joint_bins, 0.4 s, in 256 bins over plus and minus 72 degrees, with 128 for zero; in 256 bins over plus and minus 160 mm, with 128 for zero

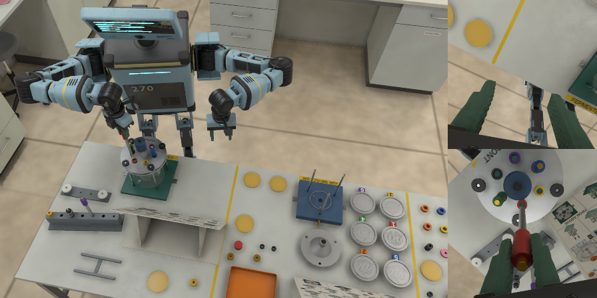R joints 130 31 -92 110 114 -92 -60, 386 -99 394, 0 1 -100, 65 76 1, 20. L joints 125 61 -96 120 -75 95 -120, 388 279 339, 0 0 -100, 1 -100 0, 60. Torso joints 487. Base. Camera 1319 226 1539, -59 4 -81, 7 100 0

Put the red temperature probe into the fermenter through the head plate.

124 127 126 131 123 131 131 0 128 128 128 128 128 128 128 139 128 128 128 128
